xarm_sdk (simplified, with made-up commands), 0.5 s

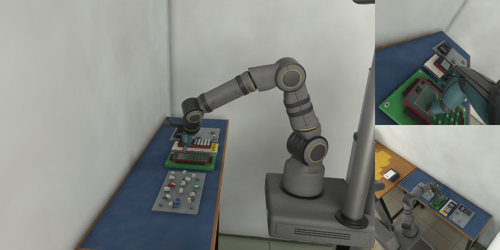R 480 -34 34, 14 9 -99, 4 -100 -9, 18, tips 14 18 90, 14 61 92, 5 37 61. Base. Camera 277 1026 538, 17 -92 -35, -98 -18 0
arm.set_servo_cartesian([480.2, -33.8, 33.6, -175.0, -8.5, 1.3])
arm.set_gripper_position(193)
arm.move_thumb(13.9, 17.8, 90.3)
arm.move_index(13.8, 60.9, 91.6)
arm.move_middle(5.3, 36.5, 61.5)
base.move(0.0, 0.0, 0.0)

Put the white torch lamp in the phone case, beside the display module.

arm.set_servo_cartesian([424.2, -163.1, 42.7, -177.7, -12.4, 0.8])
arm.set_gripper_position(104)
arm.move_thumb(13.5, 18.8, 89.9)
arm.move_index(14.5, 52.0, 90.7)
arm.move_middle(5.3, 36.7, 61.9)
